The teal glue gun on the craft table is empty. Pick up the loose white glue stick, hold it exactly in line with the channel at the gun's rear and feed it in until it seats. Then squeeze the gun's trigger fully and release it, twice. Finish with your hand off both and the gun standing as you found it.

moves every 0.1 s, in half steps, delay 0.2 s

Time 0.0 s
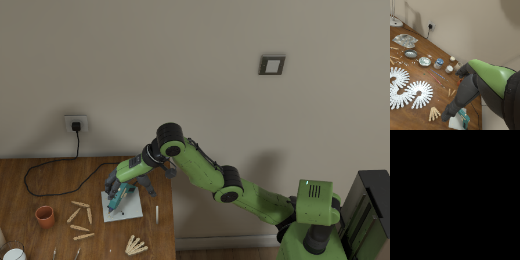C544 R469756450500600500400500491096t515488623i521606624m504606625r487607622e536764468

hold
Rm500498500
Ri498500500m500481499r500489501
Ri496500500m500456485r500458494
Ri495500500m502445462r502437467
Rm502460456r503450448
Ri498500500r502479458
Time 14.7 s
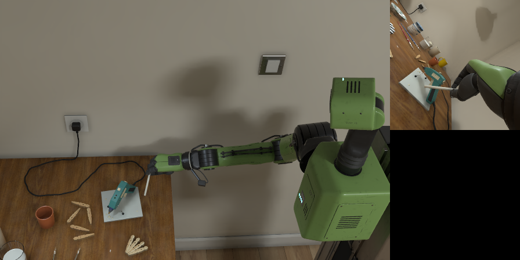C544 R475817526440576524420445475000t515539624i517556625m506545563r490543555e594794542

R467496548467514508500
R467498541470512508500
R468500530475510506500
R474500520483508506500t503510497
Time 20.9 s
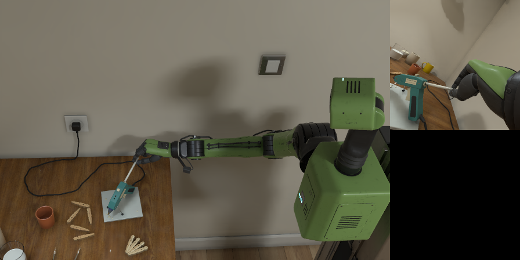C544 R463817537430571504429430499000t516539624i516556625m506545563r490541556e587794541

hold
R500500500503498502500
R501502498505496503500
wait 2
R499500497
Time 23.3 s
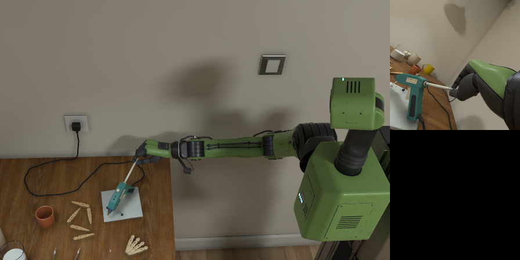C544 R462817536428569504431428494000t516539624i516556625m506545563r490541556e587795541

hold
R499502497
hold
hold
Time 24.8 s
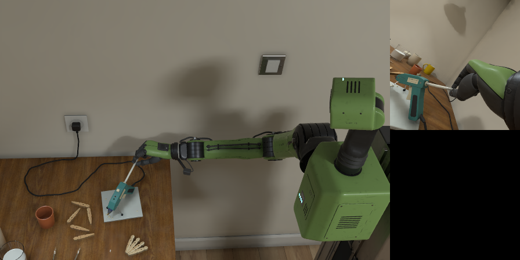C544 R462817536428569504431428495000t516539624i516556625m506545563r490541556e586795540

hold
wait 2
R499500497
R499500497502498501500
R498502496
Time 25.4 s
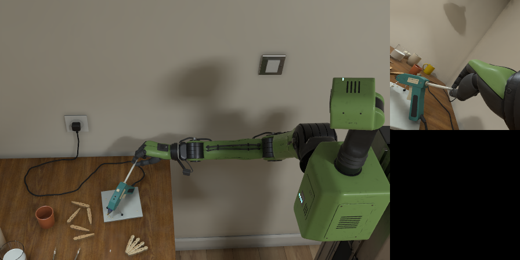C544 R462818535428569504431428495000t516539624i516556625m506545563r490541556e586796540

R498502496502500501500
R497504494
R498504492
hold
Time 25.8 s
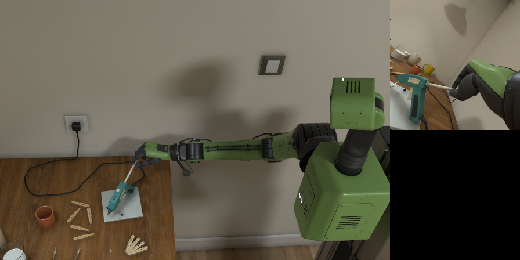C544 R461818535427568504432427494000t516539624i516556625m506545563r490541556e586797538

R499500497
hold
hold
R499502497501498503500
R498502496501496505500
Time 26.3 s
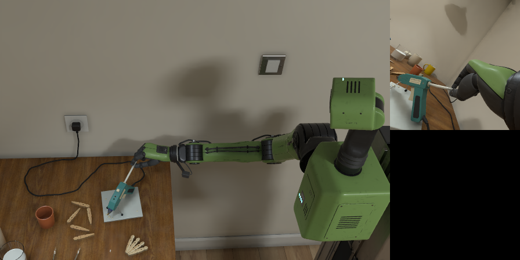C544 R461819534427568504432427494000t516539624i516556625m506545563r490541556e585797538

R496506491503496506500
R493510484505496508500
R492512482504494509500
R494510483504494509500
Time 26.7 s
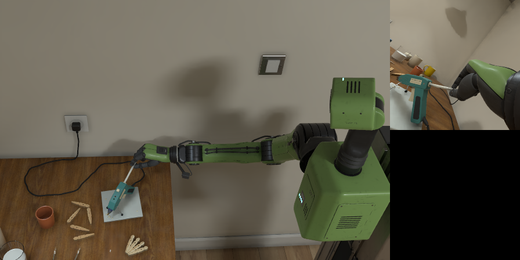C544 R460819533425566504434425491000t516539624i516556625m506545563r490541556e585799535

R497508489506494510500
R498506492504494509500
hold
hold
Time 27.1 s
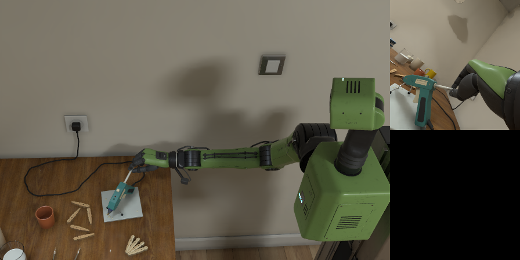C544 R459821530420560503440421486000t516539624i516556625m506545563r490541556e583801532

R501500498502500501500
hold
R500500500500500500500
Rt501508497i501493497r500499501
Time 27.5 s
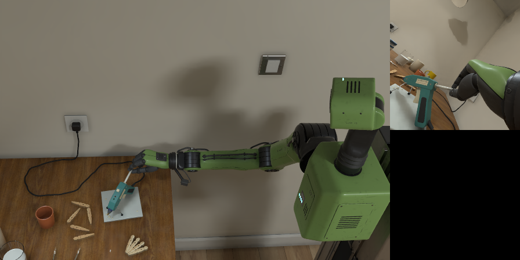C544 R459821529419559503442420485000t516539624i516556625m506545563r490541556e583801532

Rt500503499i500497499r500499500
R500498500502500501500t500499500i500501500r500501500
R501498498t500498500i500502500r500501499
R502498497503500499500t500497500i499503500
R504500493507500500500t500496500i499504500
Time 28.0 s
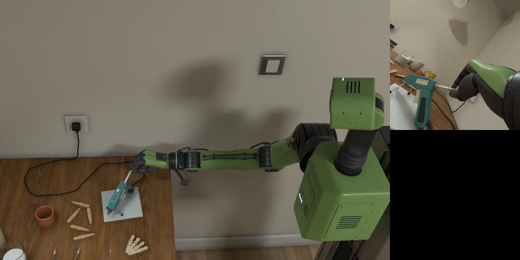C544 R459821529419558503442420484000t516537624i516557625m506545563r490541556e583801532

R506498490513498501500t500487500i499512500m500498503r500499505
R510498483522498502500t500480500i500520500m500499507r500499507
R512496477530498501500t499475500i499525500m500500506r500500507
R514496473534498501500t500476500i500523500m500500506r500500505
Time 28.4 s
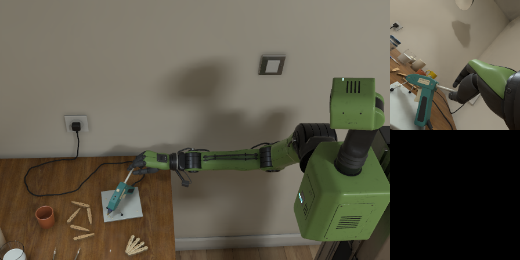C544 R460821527419558508442422476017t516525624i515570625m506543566r490540560e585801532

R515496474536498503500t500484500m500500505
R514498476538498502500
R512498477540498503500r500500501
R510498478540498503500
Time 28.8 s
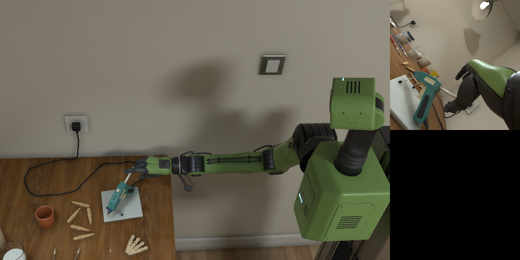C544 R463820523418554521443430457051t515501625i515592625m506543573r490540565e588803530

R508498482539498505500
R506498482539500505500
R503498483537500504500
R499498486539500505500
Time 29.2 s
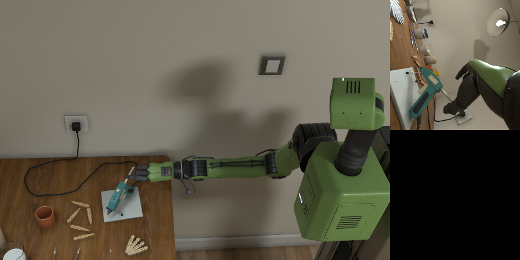C544 R464819519417544534445444438052t515501625i515592625m506543574r490540566e589805527

R498498487539500505500
R497498489539500505500
R496498491539500505500
R495498492540502503500
